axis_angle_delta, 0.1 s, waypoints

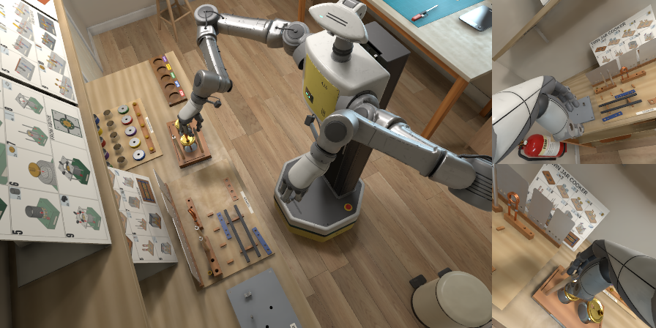R 604 -157 1033, 0 -1 -100, 99 12 0, 16, tips 16 35 134, 26 67 136, 7 67 135, -11 43 71. L 426 361 1254, 0 0 -100, -96 -26 0, 35, tips 14 -25 134, 26 -77 136, 7 -77 135, -11 -43 71. Base. Camera 657 692 2061, -15 -50 -85, -91 41 -8

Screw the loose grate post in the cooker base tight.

right position: -0.1 0.0 0.1; rotation: 0.02 0.01 1.00 26.3; gripper: 1.8; thumb: 0.0 -0.2 0.0; index: 0.0 0.0 0.0; middle: 0.0 0.0 0.0; ring: 0.0 0.0 0.0
left position: 0.0 0.0 0.0; rotation: 0.63 -0.28 0.72 0.1; gripper: 3.5; thumb: -0.1 0.0 0.0; index: 0.0 0.1 0.0; ring: 0.0 0.0 0.0
base: 0.0 0.0 0.0
